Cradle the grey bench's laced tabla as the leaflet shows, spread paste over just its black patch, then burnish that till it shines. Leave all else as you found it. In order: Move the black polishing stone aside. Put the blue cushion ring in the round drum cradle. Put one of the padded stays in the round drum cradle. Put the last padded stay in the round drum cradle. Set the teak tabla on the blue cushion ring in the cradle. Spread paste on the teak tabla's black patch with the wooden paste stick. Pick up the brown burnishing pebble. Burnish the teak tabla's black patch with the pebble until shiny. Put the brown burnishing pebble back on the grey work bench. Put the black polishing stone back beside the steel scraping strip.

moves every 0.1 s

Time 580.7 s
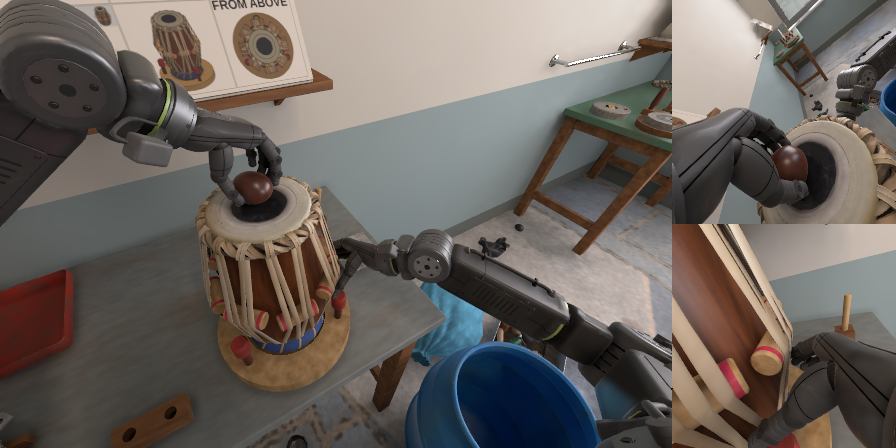C542 R494609336424557469462500593081t513489603i518589604m503590605r490590602l476588586e598598288 L473553328510599509430513430041t513488604i518435605m503433606r490438602l477439592e397554280 E486543

L501502500e497495498
L501501500t499474494i499513498m501509498r500504499e497493497
Lt500491499i500504500m500503500r500501500
L501501500t500501500i500499500m500499500r500499500l500499500
Lt500501500r500498500l500498500
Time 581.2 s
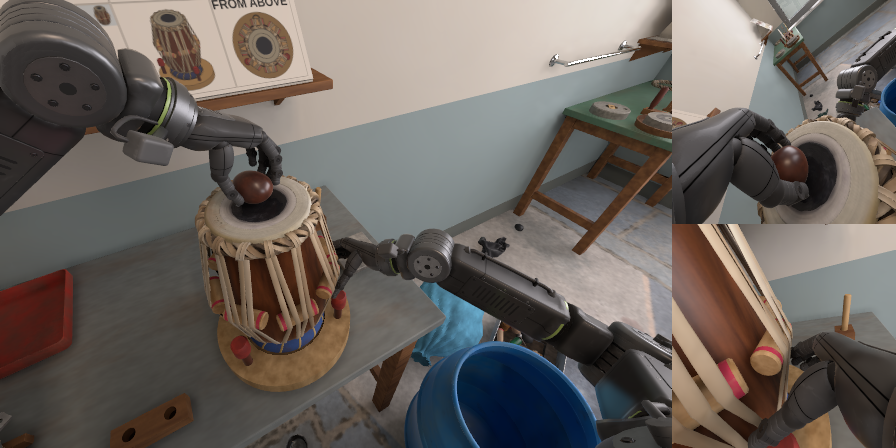C542 R494609336424557469462500593081t513489603i518589604m503590605r490590602l476588586e598597288 L473553328510599509430513430043t513489604i518435605m503433606r489438602l477439592e396552279 E486543

Lt500501500i500498500m500498500r500497500l500497500
L500500499t500501500i500497500m500497500r500497500l500497500
Lt500505500i500494500m500494500r500493500l500493500
Lt500506500i500493500m500494500r500491500l500489500
Lt500504500i500495500m500497500r500493500
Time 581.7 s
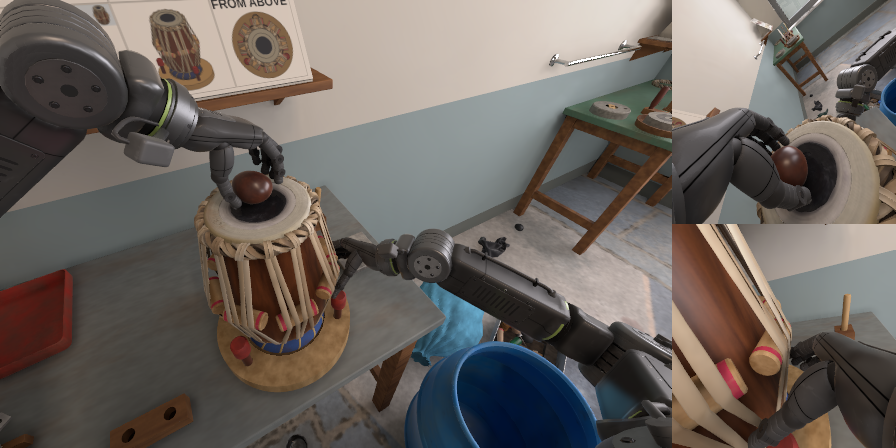C542 R494609336424557469462500593081t513489603i518589604m503590605r490590602l476588586e598597287 L473553328510599509430513430054t513495604i518429605m503427606r489430602l477431592e396552279 E486543

Lt500501500
Lt500499500
Lt500498500m500501499
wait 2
L498499500
L497498501501500500500e497495497
Le497494497
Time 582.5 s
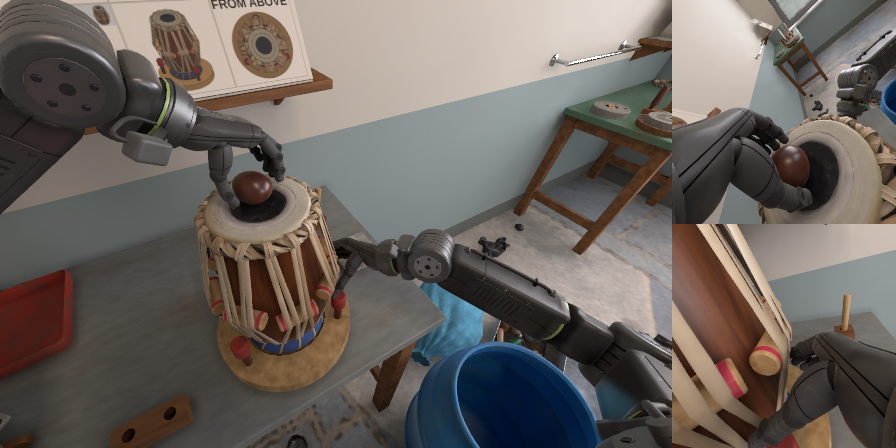C542 R494609336424557469462500593081t513489603i518589604m503590605r490590602l476588586e598597287 L472553329510599509430514430055t513495604i518427605m503427605r489427602l477425592e395552278 E486543

hold
hold
hold
Lt500497500i500502500m500503500r500503500l500503500
Lt500495500i500505500m500505500r500505500l500506500
Lt500495500
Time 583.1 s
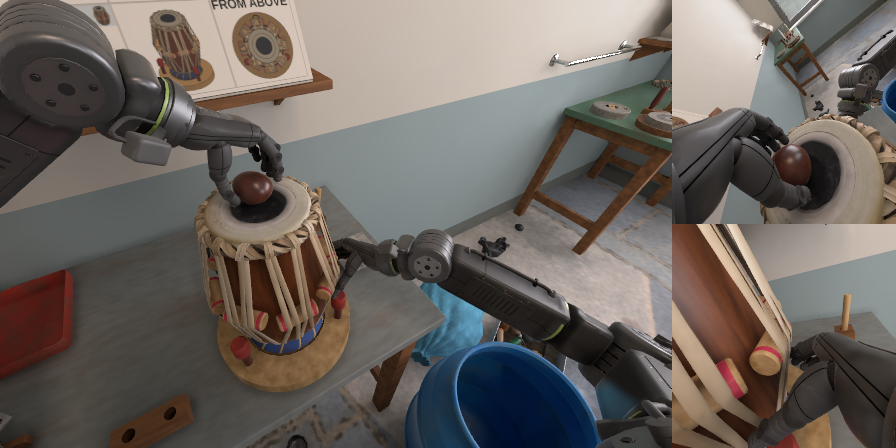C542 R494610336424557469462500593081t513489603i518589604m503590605r490590602l476588586e598597287 L472553329510599510430514430050t513492604i518430605m503430605r489430602l477430592e395551278 E486543

Lt499495500i500505500m500505500r500505500l500505500
Lt499500500i500505500m500505500r500505500l500505500
Li500505500r500505500l500506500
Lt500499500i500501500m501500500r500505500l500503500
Lt501485499i499505500m501502500
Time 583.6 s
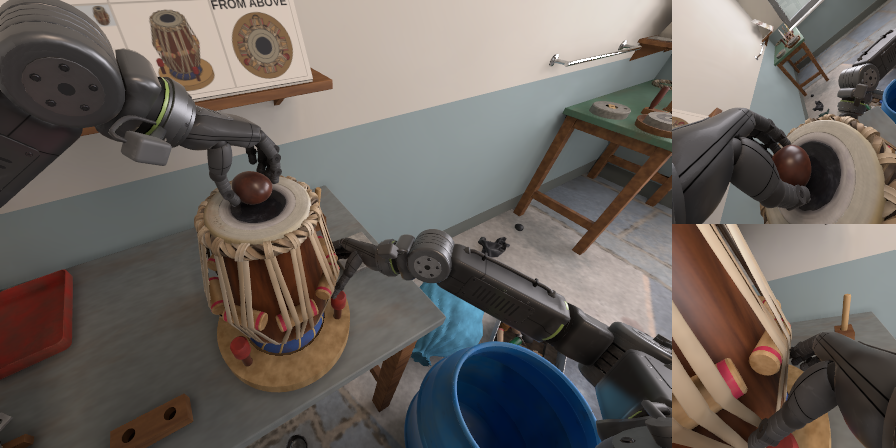C542 R494610336424557469462500593081t513489603i518589604m503590605r490590602l476588586e598597287 L472553329510599510430514430046t513492604i518434606m503433605r490437602l477437592e395551278 E486543

Lt502472495i499510498m500505499
Lt503465490i499516496m500509498
Lt502468491i499517496
Lt502468490i500520495m501513497r500505499l500502500
Li500521496
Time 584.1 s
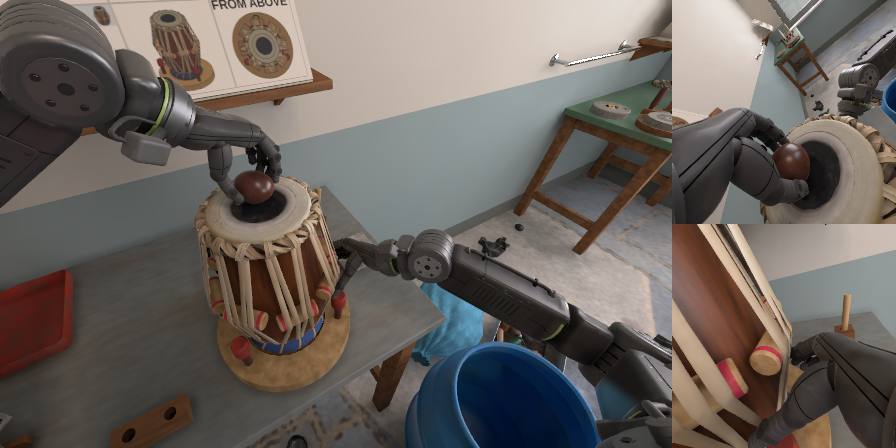C542 R494610336424557469462500593081t513489603i518589604m503590605r490590602l476588586e598597287 L472553329510599510430514430042t514487604i518433605m503432605r489438602l477437592e395551278 E486543

hold
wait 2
L499501499
L499502499500501500500
L500503498
L491502490
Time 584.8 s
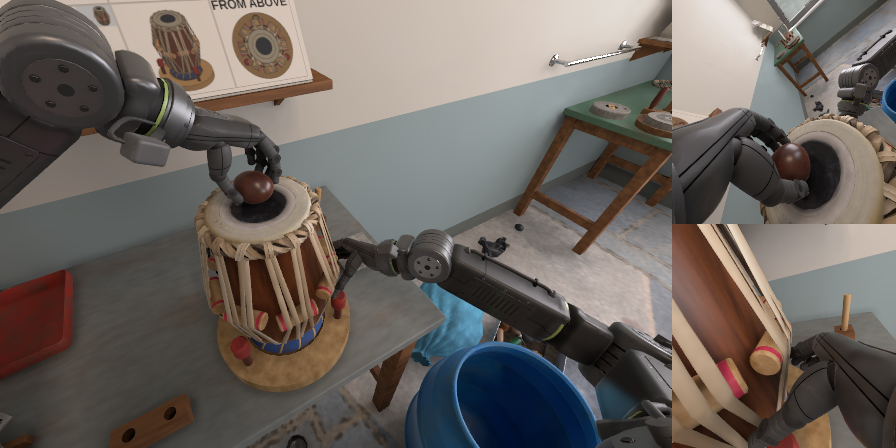C542 R494610336424557469462500593081t513489603i518589604m503590605r490590602l476588586e598597287 L472553329510599510430514430042t514487604i519434605m504432605r489439602l477438592e394551278 E486543

L475502474
L471502470
L482503481
L505502504
L528502527
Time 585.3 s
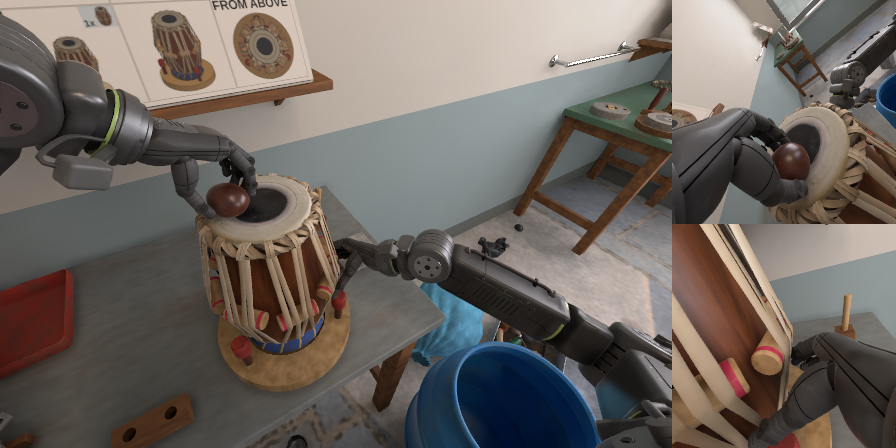C542 R494609336424557469462500593081t513489603i518590604m503590605r490590602l476588586e599598288 L466553322510599511430515431042t514488604i519434605m504433605r489439602l477438592e389553272 E486543

L540503539
L542503539t501467490i498519496
L523503520
L493502492
L467502467
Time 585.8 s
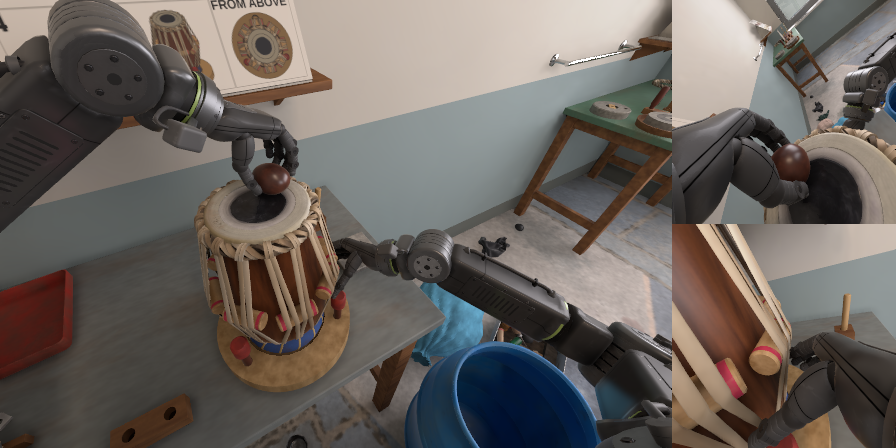C542 R493610336424557469462500593081t513489603i518589604m503590605r490590602l476588586e598597287 L476553333510599510429514431042t513488604i518434606m503433605r489440602l477438592e399551281 E486543

L453503454
L461503461
L484503484
L511502511
L533503532
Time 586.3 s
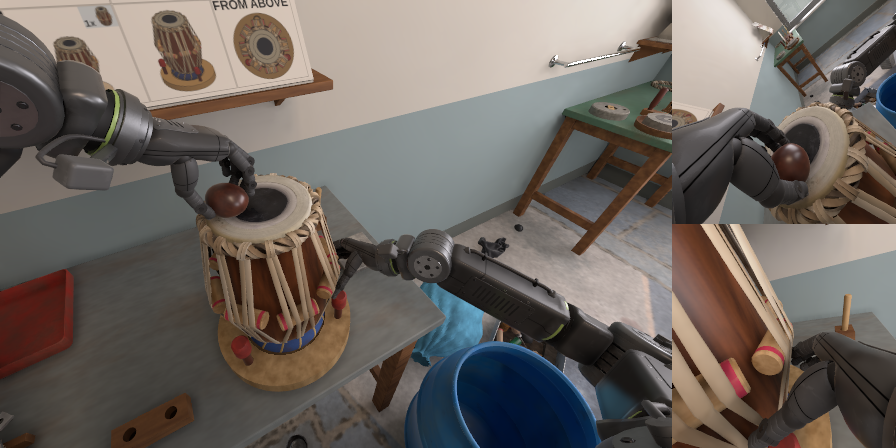C542 R494609336424557469462500593081t513489603i518590604m503590605r490590602l476588586e599598288 L466553323510599511430515430042t513488604i518434606m503433605r489440602l477438592e390553273 E486543

L541503539
L537503535
L517503515
L488503487
L465502465
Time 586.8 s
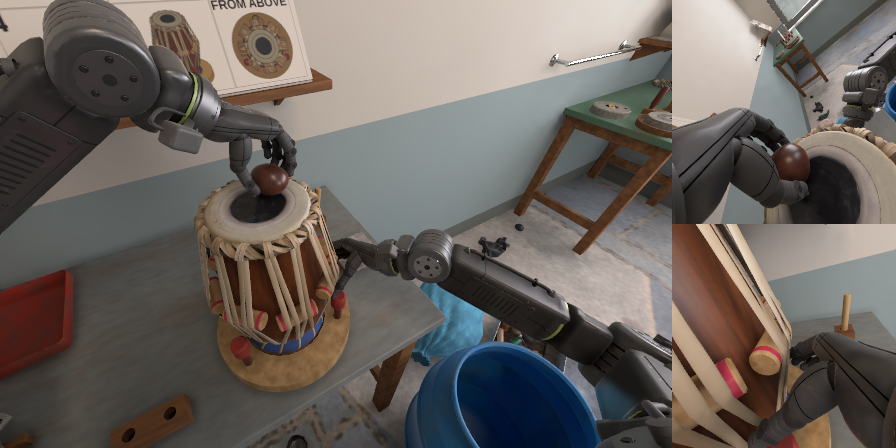C542 R493610336424557469462500593081t513489603i518589604m503590605r490590602l476588586e598597287 L476553332510599510429514431042t513488604i518434606m503433605r489439602l477438592e398552281 E486543

L452502453
L463502464
L490503490
L519503517
L538502537
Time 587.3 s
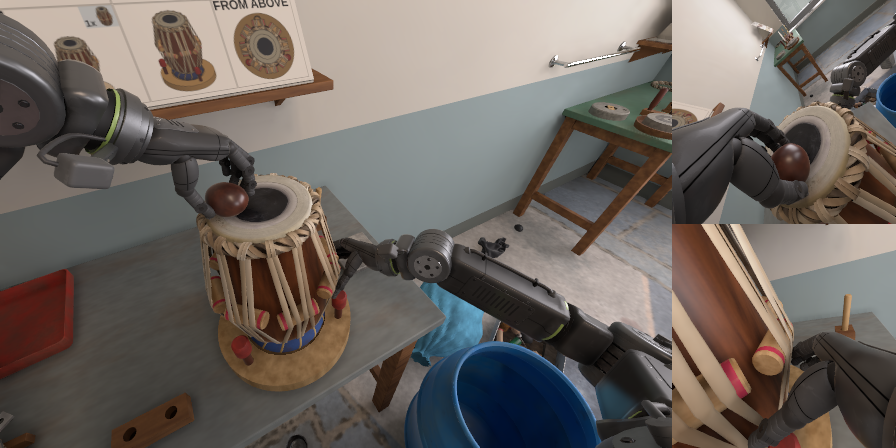C542 R494609336424557469462500593081t513489603i517590604m503590605r490590602l476588586e599598288 L466553324510599511430515431042t513488604i518434606m503433605r489440602l477438592e390554274 E486543

L541503539t500467490m500512497r501504500
L532503530
L510503507
L483503482
L463502463
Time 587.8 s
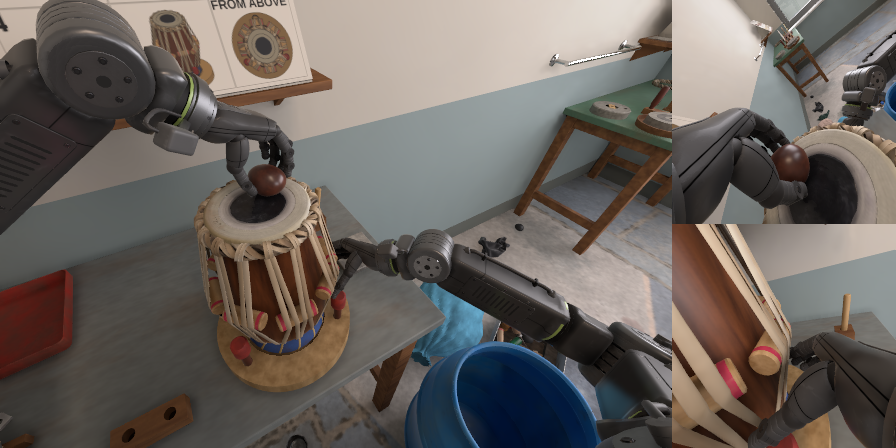C542 R493610336424557469462500593081t513489603i518589604m503590605r490590602l476588586e598597287 L475553332510599510429514431042t512488604i517434606m503433605r489439603l477438592e398552281 E486543

L451502452
hold
L496503496
L526503525
L544503543
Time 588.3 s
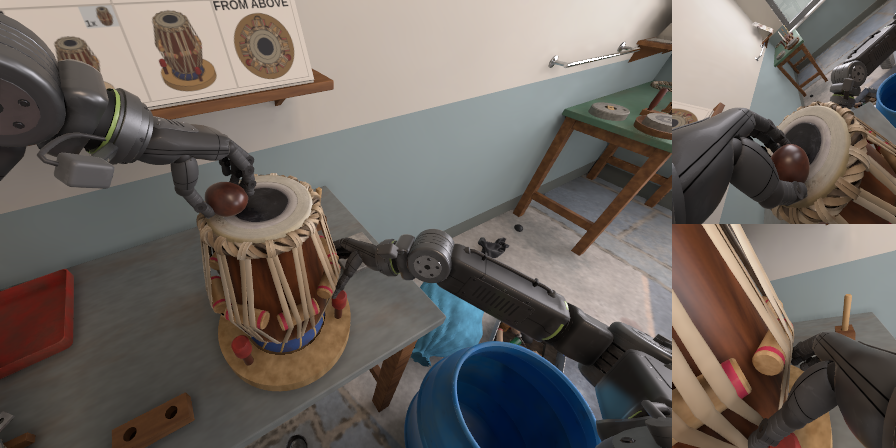C542 R494609336424557469462500593081t513489603i517590604m503590605r490590602l476588586e599598288 L467553324510599510430515431042t512488604i517435606m503433605r489439603l477438592e391554274 E486543

L542503539
L526503524
L502503500
L477503477
L461502462
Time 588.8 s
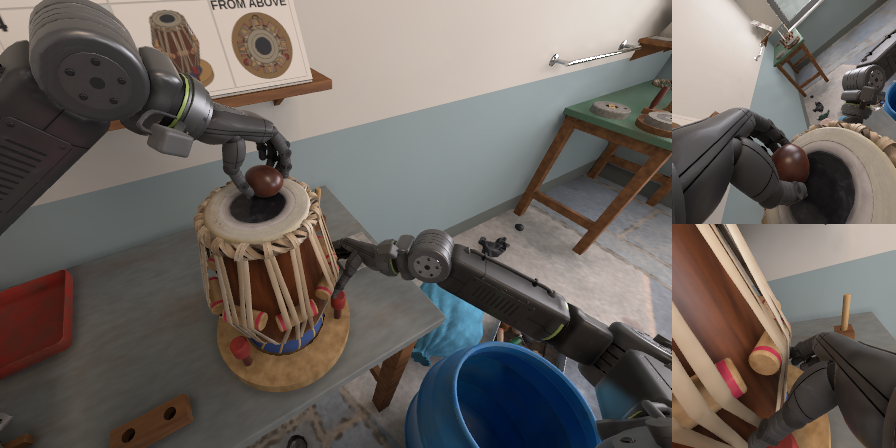C542 R493610336424557469462500593081t513489603i518589604m503590605r490590602l476588586e598597287 L474553331510599510429514431042t512488604i517434606m503433605r489439603l477438592e397553280 E486543

L454502456
L471503471t503467491i500519496
L502503501
L531502529
L547503545
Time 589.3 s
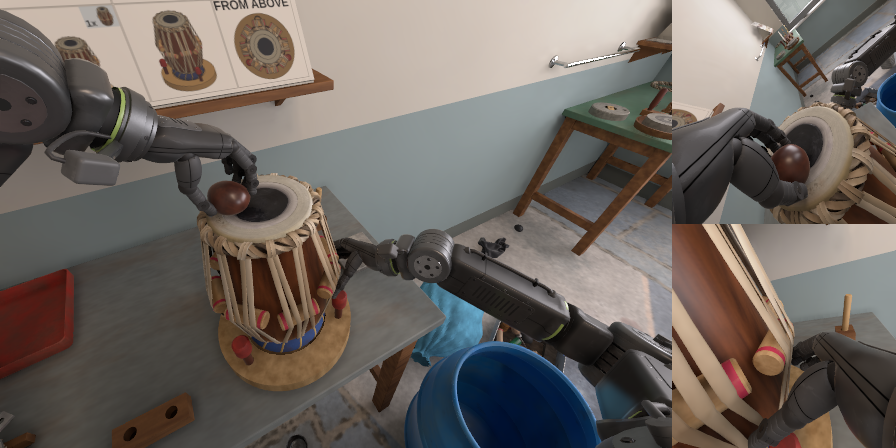C542 R494609336424557469462500593081t513489603i517590604m503590605r490590602l476588586e599598288 L467553325510599510430515431042t512489604i519435606m503434605r489440603l477438592e392555276 E486543

L541503538i499517496m500511498r501503499
L519503517
L492502490
L469502469t503465490r501504499
L460503461
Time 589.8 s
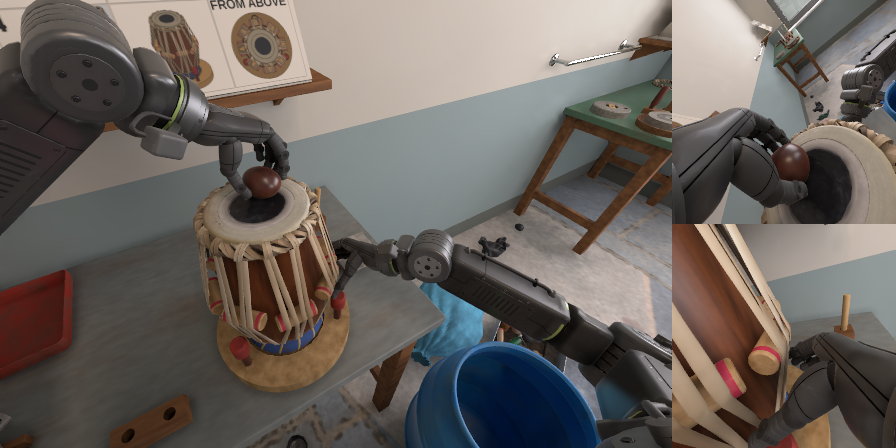C542 R493610336424557469462500593081t513489603i518589604m503590605r490590602l476588586e598597287 L473553330510599510429514431042t512488604i519434606m502433605r490439602l477438592e396554280 E486543

L461502463
L481502482
L510503509t502467491i499519496m501512497
L534503532
L547503545
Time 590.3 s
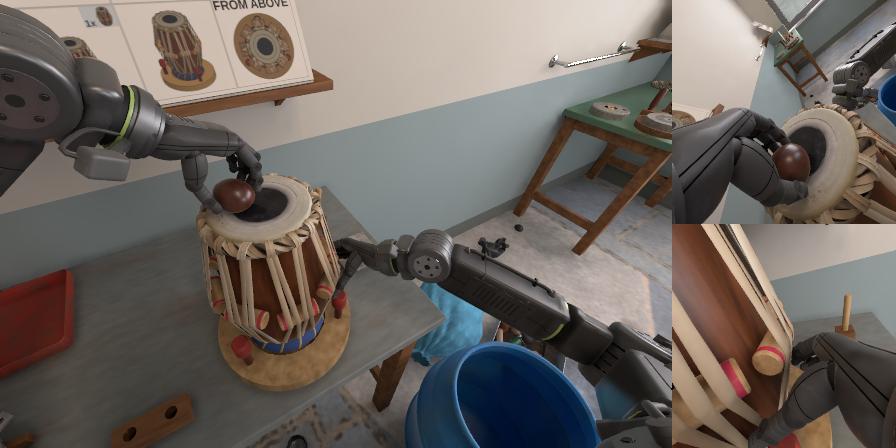C542 R494609336424557469462500593081t513489603i517590604m503590605r490590602l476588586e599598288 L469553326510599510429514431042t513489604i519435605m503434605r490440602l477438592e394555277 E486543

L538503535
L512503510
L483503483
L463503464
L459503460
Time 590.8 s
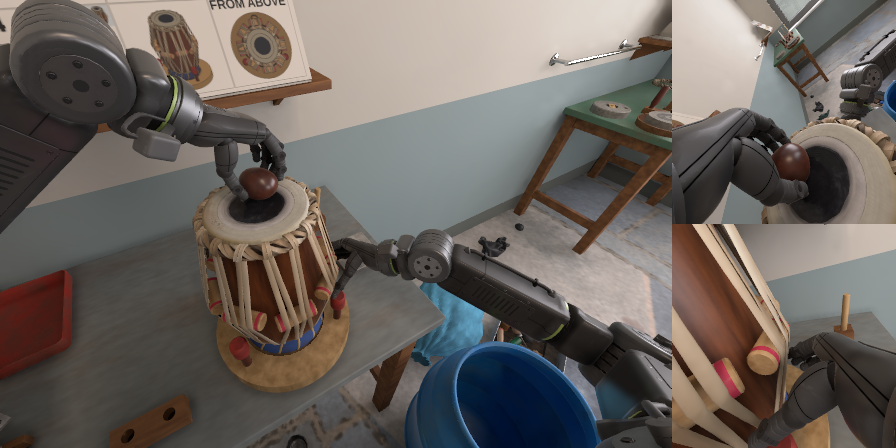C542 R493610336424557469462500593081t513489603i518589604m503590605r490590602l476588586e598597287 L471553329510599510429514431042t513488605i519434605m503433605r490439602l477438592e395555279 E486543

L468503468
L490502490
L516502516
L528503527
L523503521
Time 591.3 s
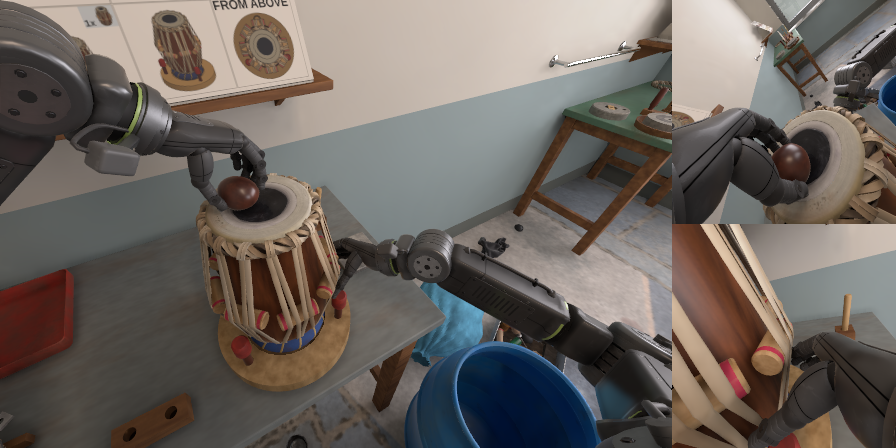C542 R494610336424557469462500593081t513489603i518589604m503590605r490590602l476588586e598598288 L469553327510599510429514431042t513488605i519434605m503433605r490439602l477438592e394555278 E486543

hold
hold
hold
hold
L492503492
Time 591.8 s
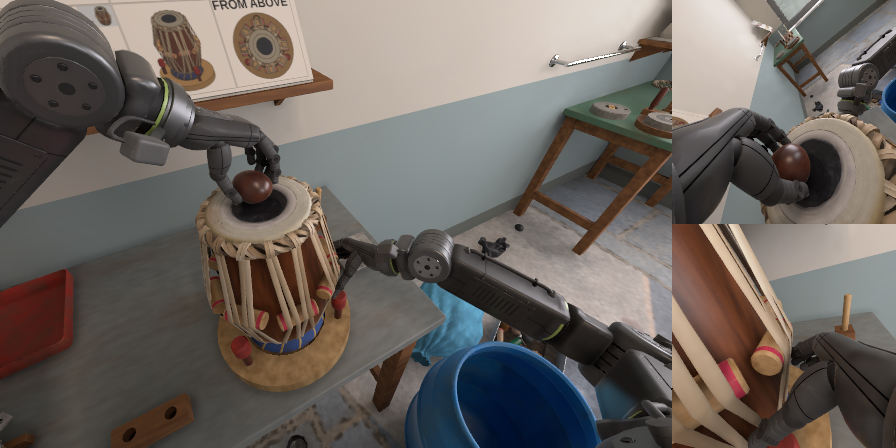C542 R494610336424557469462500593081t513489603i518589604m503590605r490590602l476588586e598598288 L472553329510599510429514431042t513488605i519435605m503433605r490439602l477438592e396555280 E486543

L476503476500499500500t503466490i498519496
L472503472
L484503484
L507503507
L530503530
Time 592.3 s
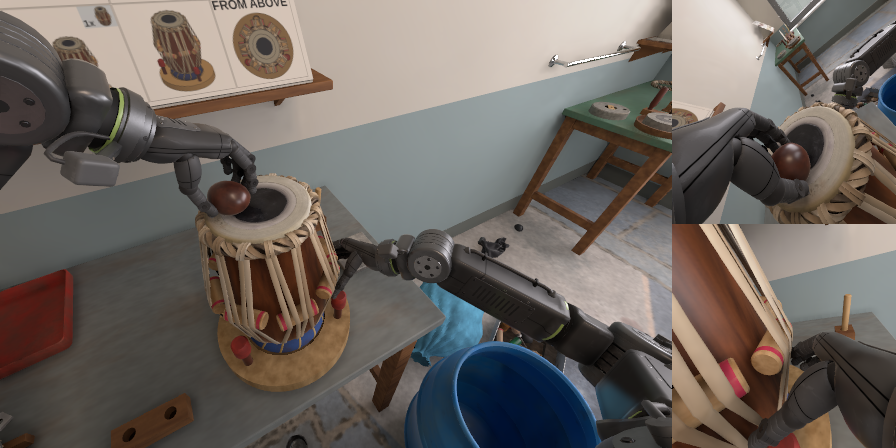C542 R494609336424557469462500593081t513489603i518590604m503590605r490590602l476588586e599598288 L466553324510599511430515430042t514488605i518434606m503433605r490440602l477438592e391556275 E486543

L539503538
L537503535
L517503515t500466489
L489503488
L465503465
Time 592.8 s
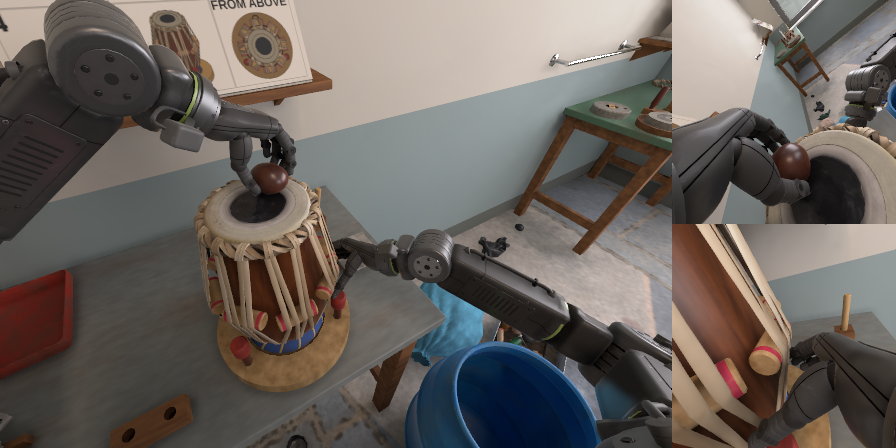C542 R493610336424557469462500593081t513489603i518589604m503590605r490590602l476588586e598597287 L475553333510599510430514430042t515488605i518434606m503433605r490440602l477438592e400554282 E486543

L452503453t499467490i499520495
L464503464
L492503491
L521503520
L540503539
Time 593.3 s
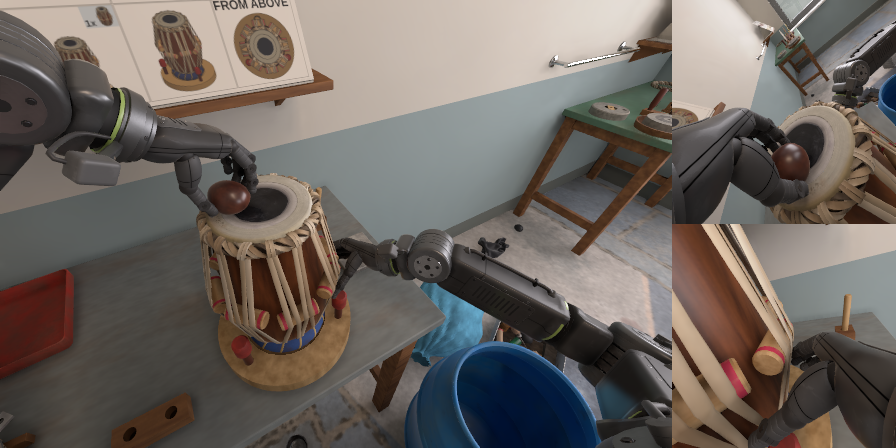C542 R494609336424557469462500593081t513489603i517590604m503590605r490590602l476588586e599598288 L467553325510599511430515430042t514488604i518434605m503433605r490439602l477438592e392556275 E486543

L540503539
L528503525
L504503502
L478503478
L462503462
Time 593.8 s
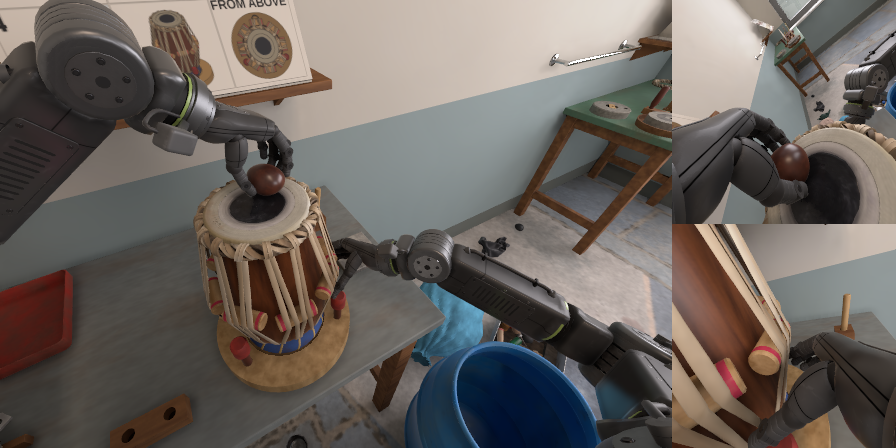C542 R493610336424557469462500593081t513489603i518589604m503590605r490590602l476588586e598597287 L474553332510599510430514430042t513488604i518434605m503433605r490439602l477438592e398555281 E486543

L454503455
L470503471
L501503501
L530503529
L547503545
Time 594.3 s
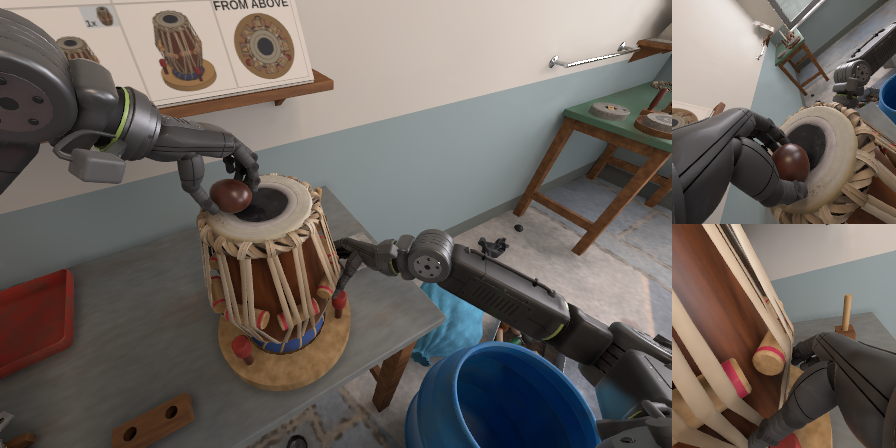C542 R494609336424557469462500593081t513489603i517590604m503590605r490590602l476588586e599598288 L468553326510599511430515430042t512488604i518434605m503433605r490439602l477438592e393556276 E486543

L540503538
L518503516
L491503490
L469503469
L461503462
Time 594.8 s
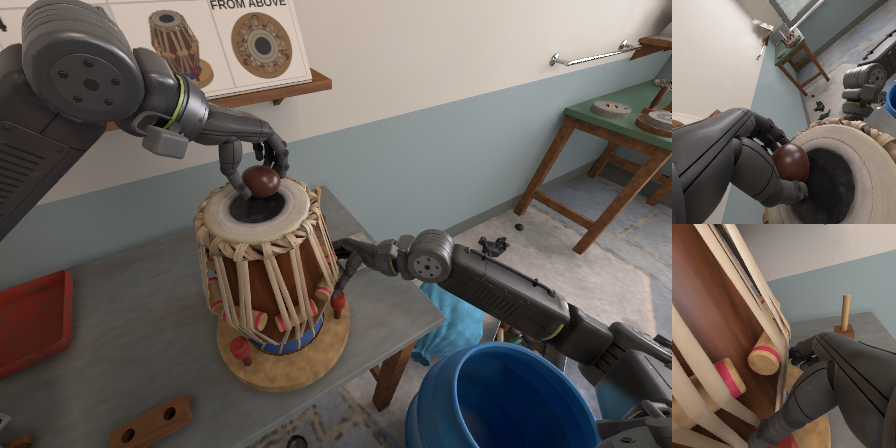C542 R493610336424557469462500593081t513489603i518589604m503590605r490590602l476588586e598597287 L472553330510599510430514430042t512488604i518434605m503433605r490439602l477438592e397555280 E486543

L464503465
L484503484
L512503511
L535503534
L548503546
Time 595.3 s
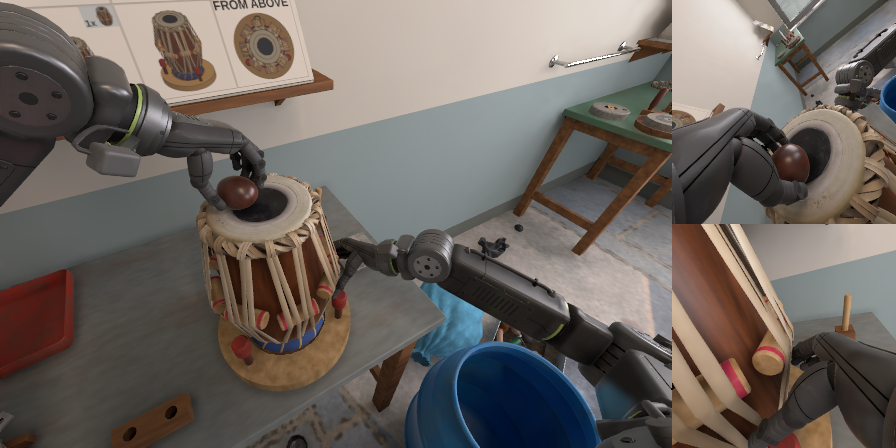C542 R494609336424557469462500593081t513489603i517590604m503590605r490590602l476588586e599598288 L469553328510599510430514430042t512488604i518435605m503433605r490439602l477438592e395556278 E486543

L536503533
L506503503
L476503475
L457503458
L459503461
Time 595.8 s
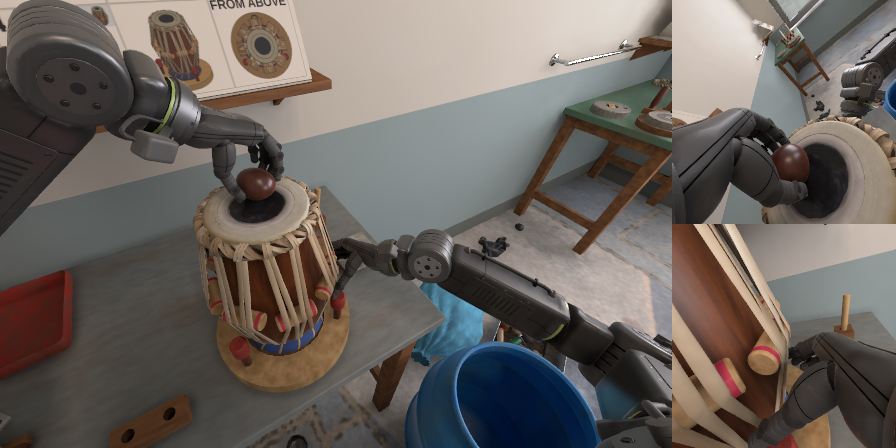C542 R493610336424557469462500593081t513489603i518589604m503590605r490590602l476588586e598597287 L471554329510599511430514430042t512488604i518434605m503433605r490439602l477438592e395556278 E486543

Lt503466490i499518496m501512497
L501503501
L525503524
L538503536
L541503539
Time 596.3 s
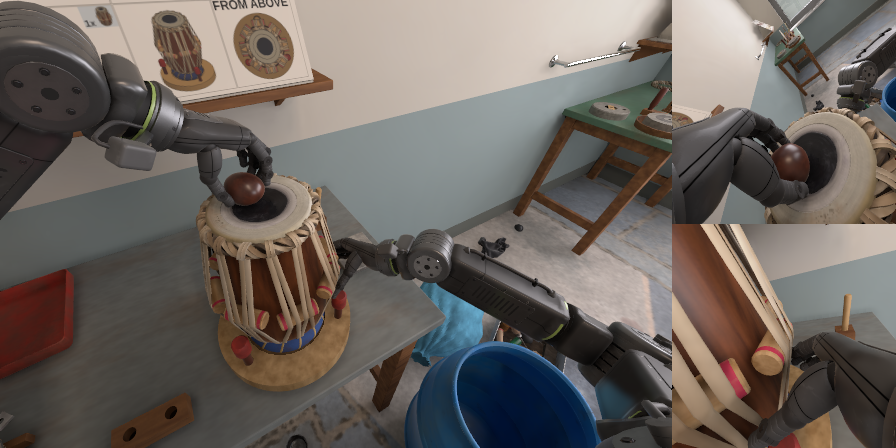C542 R494609336424557469462500593081t513489603i518589604m503590605r490590602l476588586e598598288 L469554328510599510430514430042t513489604i518435605m503433605r490439602l477438592e397555280 E486543

L523503521
L494503493
L468503468
L453503453
L462503463
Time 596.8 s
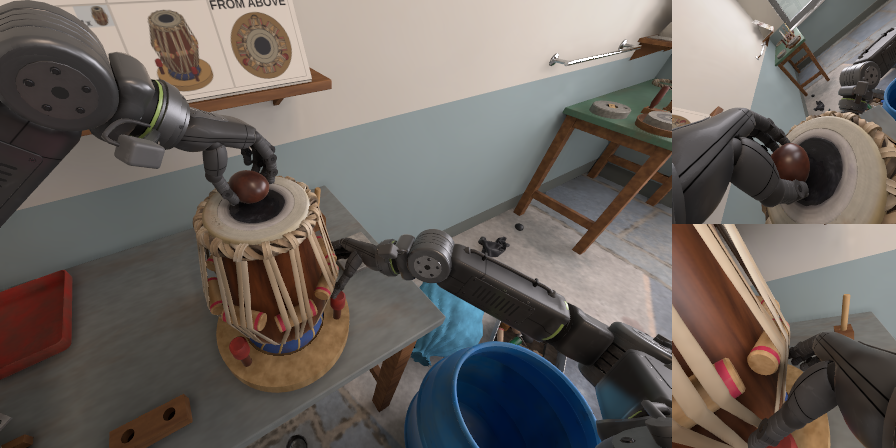C542 R493610336424557469462500593081t513489603i518589604m503590605r490590602l476588586e598597287 L471554329510599511430514430042t513488604i518434605m503433605r490439602l477438592e393556276 E486543

L488503488
L516503516
L537503535
L539503538
L529503527
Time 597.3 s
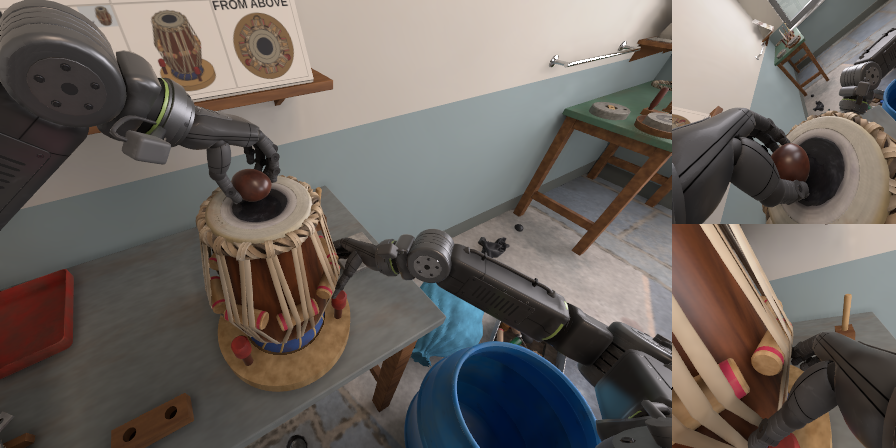C542 R494610336424557469462500593081t513489603i518589604m503590605r490590602l476588586e598598288 L473554332510599510430514430042t513488604i518434605m503433605r490439602l477438592e398555281 E486543

L507503505
L481503480
L463503463
L455503456
L471503471
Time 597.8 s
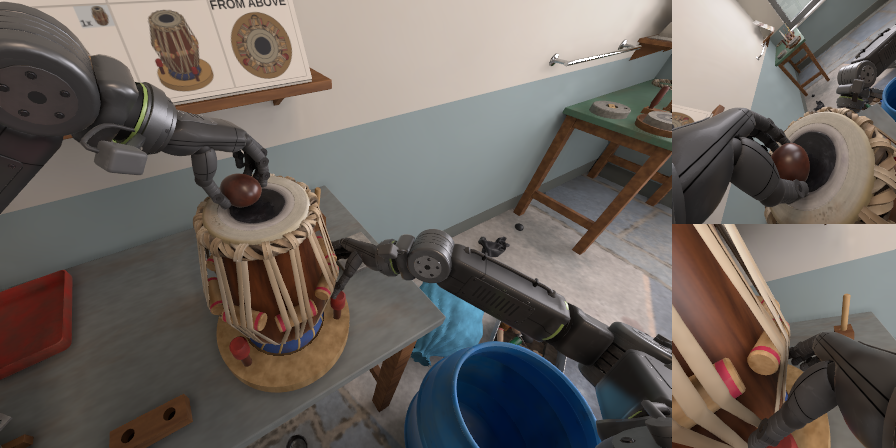C542 R493610336424557469462500593081t513489603i518589604m503590605r490590602l476588586e598597287 L466554325510599511430515430042t513488604i518434605m503433605r490439602l477438592e391556275 E486543

L502503502
L530503529
L546503545
L539503536
L515502513
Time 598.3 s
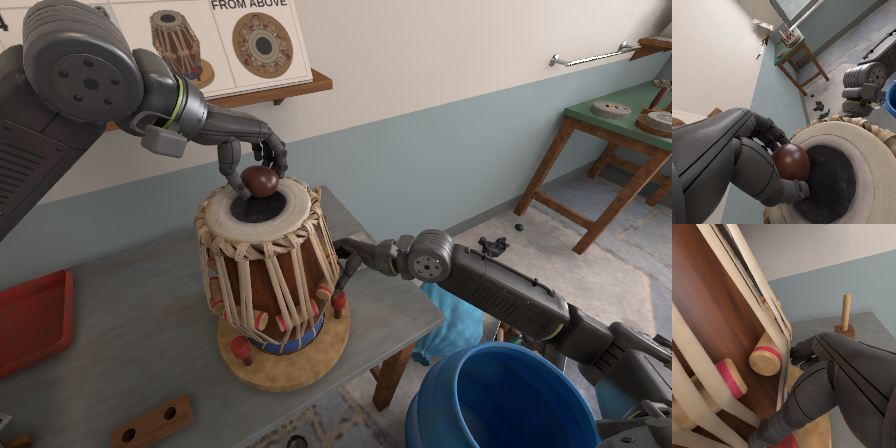C542 R493610336424557469462500593081t513489603i518589604m503590605r490590602l476588586e598598288 L473554333510599510430514430042t514488604i518434605m503433605r490439602l477438592e400555282 E486543

L487502486
L466503467
L461503462
L469503469
L491502490t500467490r500504499
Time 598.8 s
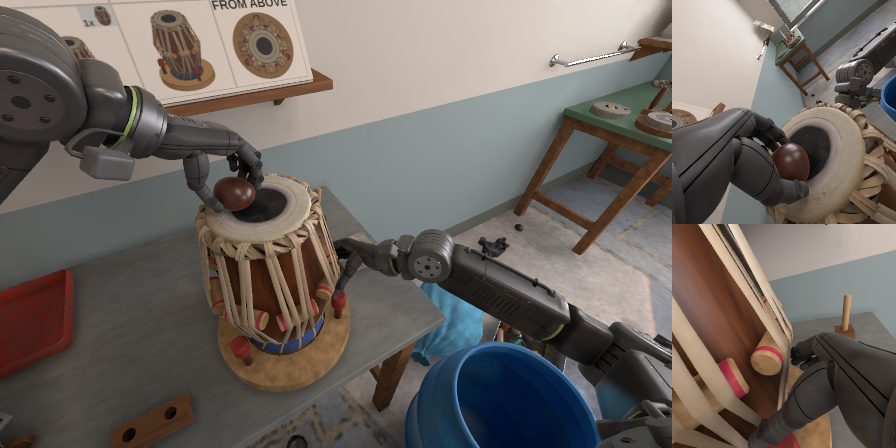C542 R494609336424557469462500593081t513489603i518589604m503590605r490590602l476588586e599597288 L466554324510599511430515430042t514488604i518434605m503433605r490439602l477438592e391557274 E486543

L517503516
L536503535
L546503545
L532503530
L500503499
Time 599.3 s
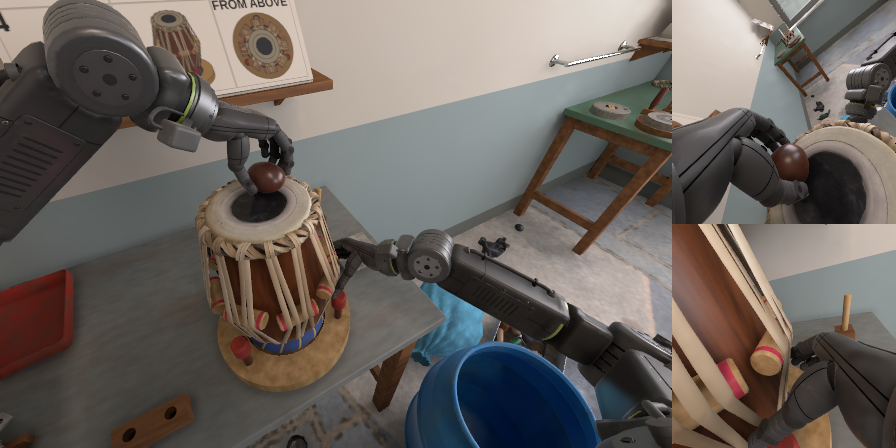C542 R493610336424557469462500593081t513489603i518589604m503590605r490590602l476588586e598598287 L477554336510599509430513430042t513488604i518435605m503433605r489439602l477438592e402554284 E486543

L480503478
L478503478
hold
hold
hold
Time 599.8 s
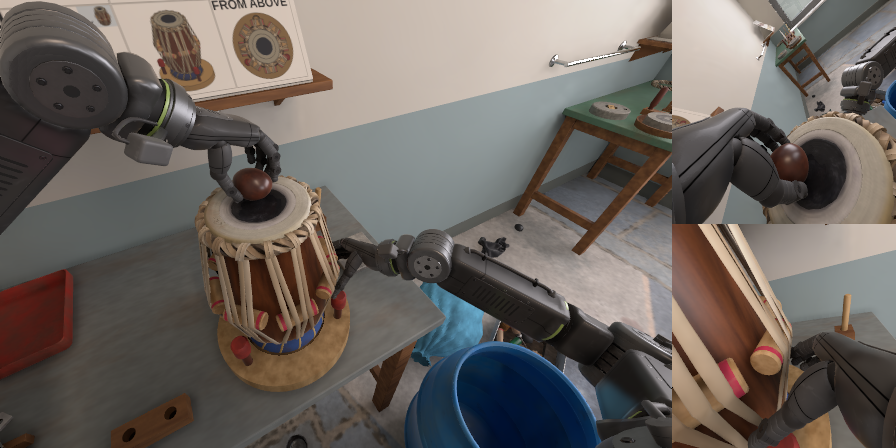C542 R494610336424557469462500593081t513489603i518589604m503590605r490590602l476588586e598598288 L471554330510599511430515430042t512488604i518434605m503433605r489439602l477438592e397556280 E486543

hold
L499502499e499495499
L499500499t501474494i499514498m501509498r501503499e496492497
Lt500491499i500505500m500503500r500501500
Lt500501500i500499500m500499500r500499500l500499500
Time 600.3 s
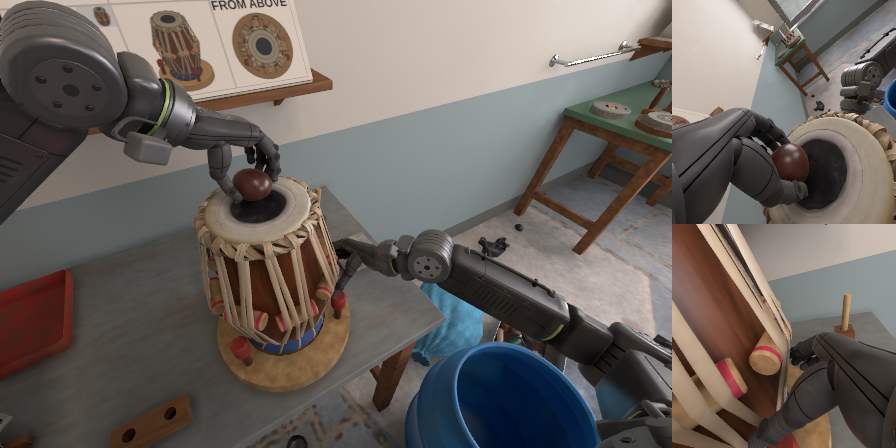C542 R493610336424557469462500593081t513489603i518589604m503590605r490590602l476588586e598598287 L471554330510599510430514430043t512488604i518434605m503432605r489438602l477438592e396554279 E486543

Lt500501500i500499500m500499500r500499500l500498500
Lt500502500i500498500m500498500r500498500l500497500
Lt500502500i500498500m500498500r500497500l500497500
Lt500506499i500495500m500495500r500493500l500493500
Lt500506500i499494500m500493500r500490500l500489500
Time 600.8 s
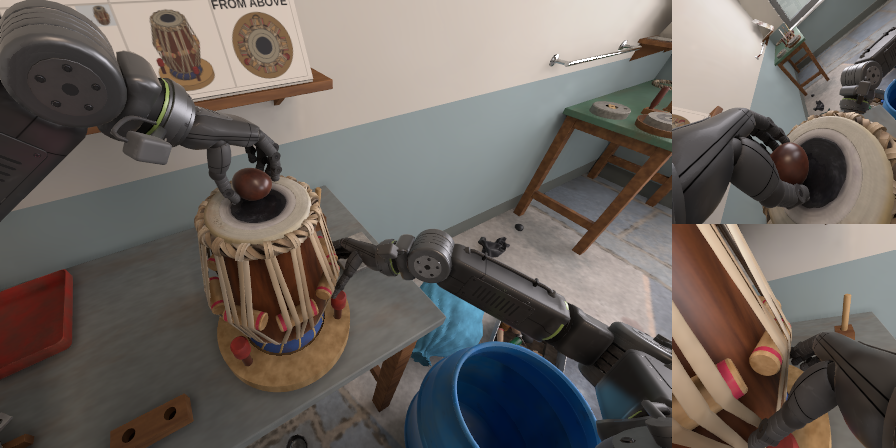C542 R494609336424557469462500593081t513489603i518589604m503590605r490590602l476588586e598597287 L471554330510599510430514430050t512492604i519430605m503429605r489434602l476434592e396554279 E486543

Lt500504500m500496500
Lt500501500i499499500m501500500
Lt500499500
hold
hold
L500498499
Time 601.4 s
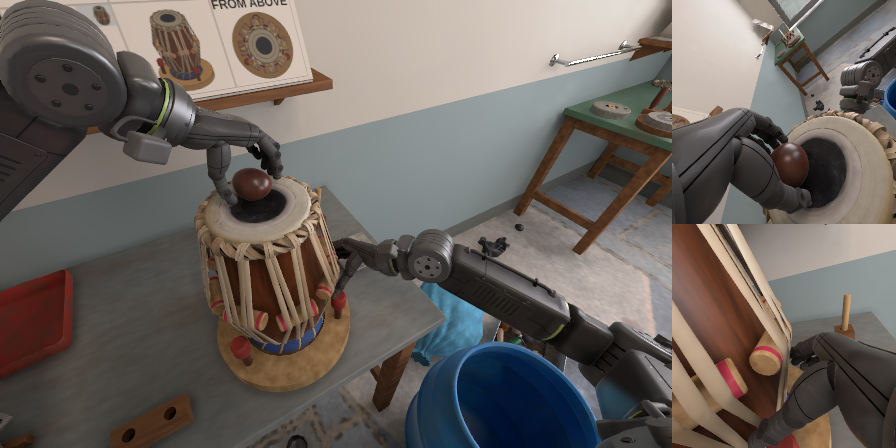C542 R494610336424557469462500593081t513489603i518589604m503590605r490590602l476588586e598597287 L471554330510599510430514430056t512495604i517426605m504426605r489426602l476425592e396554279 E486543

Re499501501 L500497500e499494499
Le499494499
hold
hold
hold
Lt500496500i500503500m500503500r500503500l500502500
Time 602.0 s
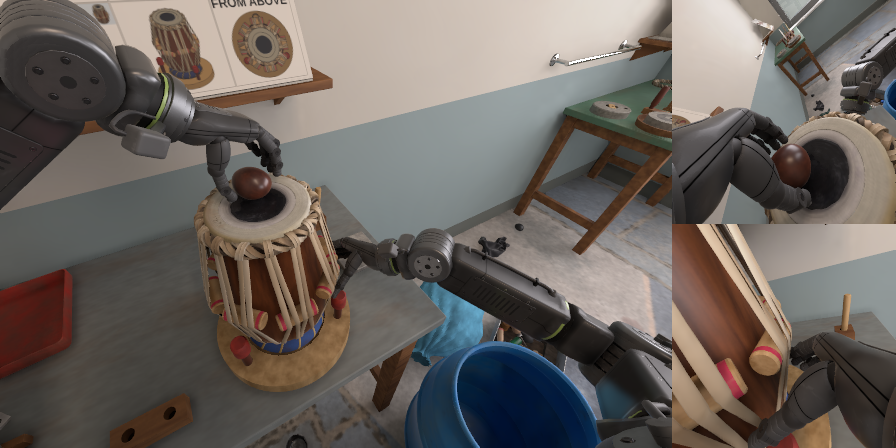C542 R494609336424557469462500593081t513489603i518589604m503590605r490590602l476588586e598597287 L471553331510599510430514430056t512495604i517427605m504426605r489426602l476425592e395552278 E486543

Lt500494500i500505500m500505500r500505500l500505500
Li500505500
Lt500495500i500505500m500505500r500505500l500504500
Lt501500500i500505500m500505500r500505500l500505500
Lt500501500i500505500r500505500
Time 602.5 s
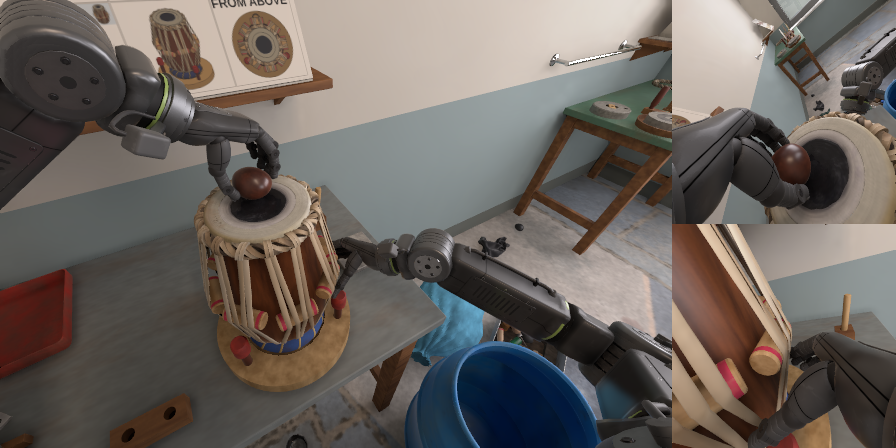C542 R494609336424557469462500593081t513489603i518589604m503590605r490590602l476588586e598597287 L471553331510599510430514430046t513491604i517433605m504432605r489434602l477433592e395552278 E486543

Lt500493500i500503500m500501500r500504500l500504500
Lt501479497i500508499m500503499
Lt502467492i500513498m500506499
Lt503466491i500516497m500508498
Lt503467491i499519496m500512498r500502500l500502500
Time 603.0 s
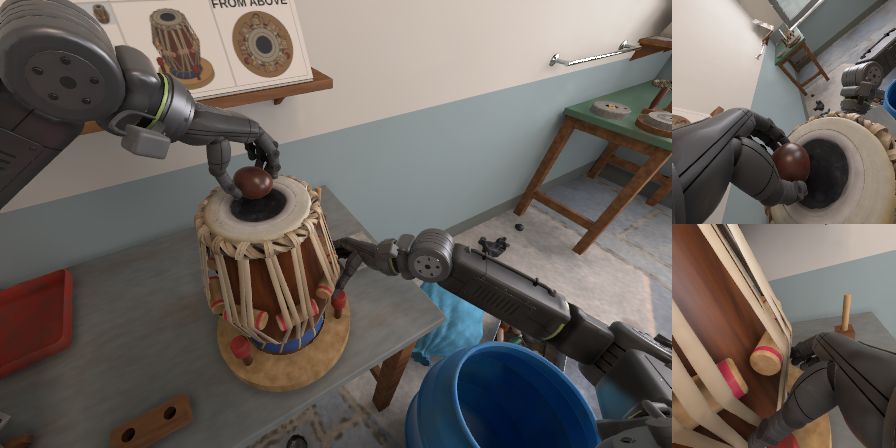C542 R494609336424557469462500593081t513489603i518589604m503590605r490590602l476588586e598597288 L471553331510599510430514430042t512487604i518433605m504432605r489437602l477435592e395552278 E486543

Li499520496r500503500l500503500
hold
Lt503468490r501504499
hold
hold
hold
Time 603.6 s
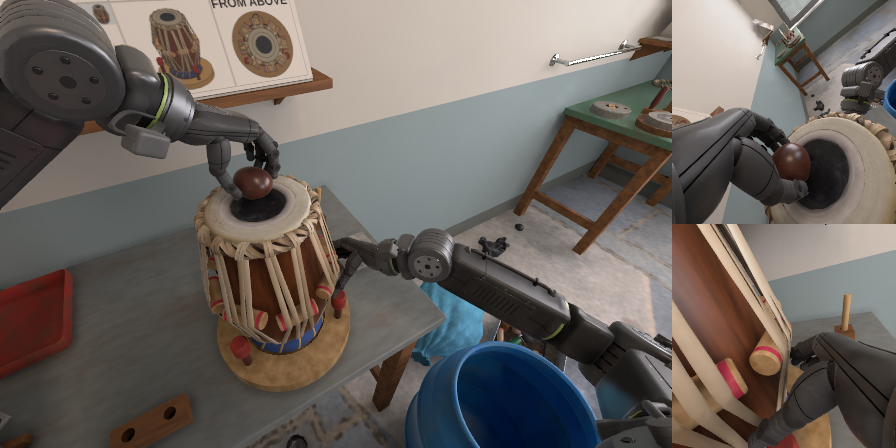C542 R494609336424557469462500593081t513489603i518589604m503590605r490590602l476588586e598597288 L471553331510599510430514430042t513487604i518433605m503432605r490439602l476438592e395552278 E486543

L500502499500501500500
hold
hold
L491503490
L476503474499500500500
L472502470
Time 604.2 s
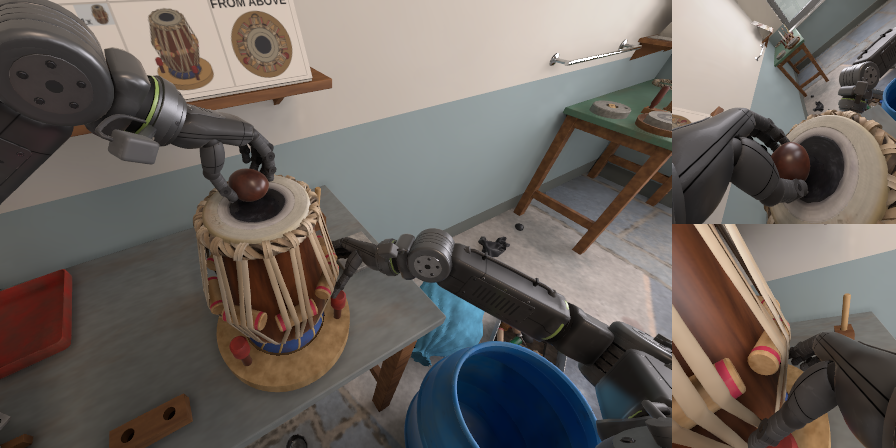C542 R493609336424557469462500593081t513489603i518589604m503590605r490590602l476588586e598597287 L469553328510599510430514431042t513486604i518432605m503432605r489438602l476438592e392552276 E486543

L482502481
L505502504
L527503527
L537503536
L535503533
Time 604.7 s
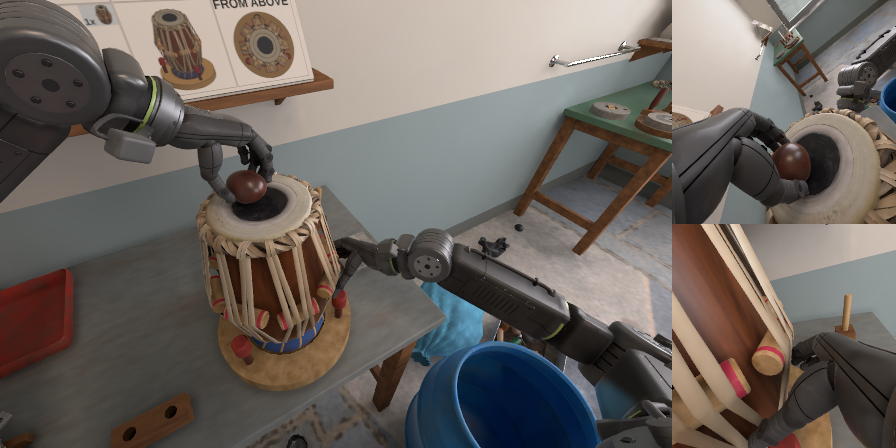C542 R494609336424557469462500593081t513489603i518590604m503590605r490590602l476588586e599597288 L470553329510599509430514430042t513487604i518433605m503432605r490439602l476438592e396552279 E486543

L516503513
L488503487t501467490m501512497r500502500
L465502465
L452502453
hold
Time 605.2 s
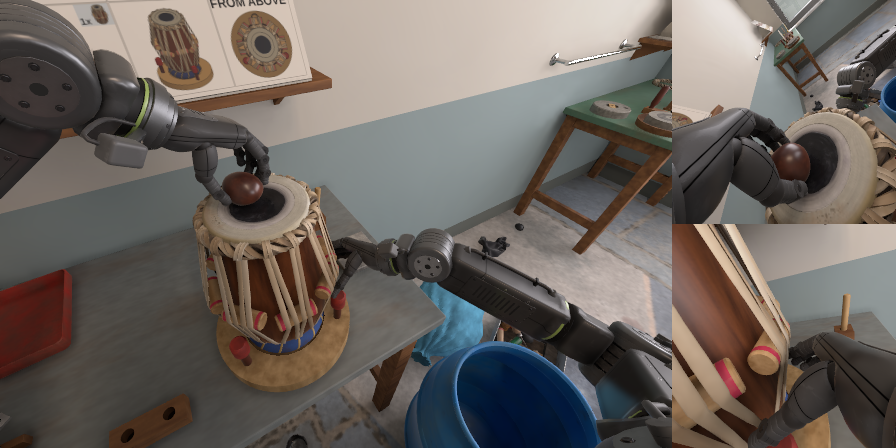C542 R494609336424557469462500593081t513489603i518589604m503590605r490590602l476588586e598597287 L466553325510599510430514430042t513487604i518433605m504432605r489438602l476438592e391553274 E486543

L497502497
L527502527
L545503544
L540503537
L519503516
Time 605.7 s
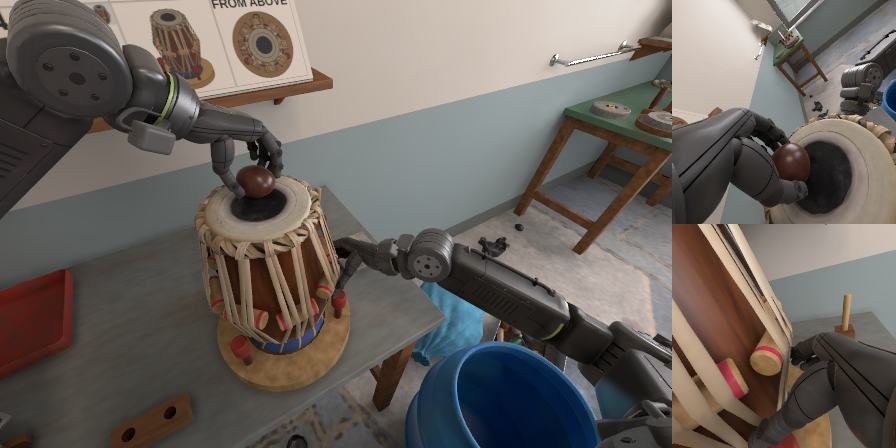C542 R493609336424557469462500593081t513489603i518589604m503590605r490590602l476588586e598597288 L474553333510599509429513430042t512488604i518434605m504432605r489439602l476438592e398552281 E486543

L493502491
L470502470
L462502463
L466503467
L487502487
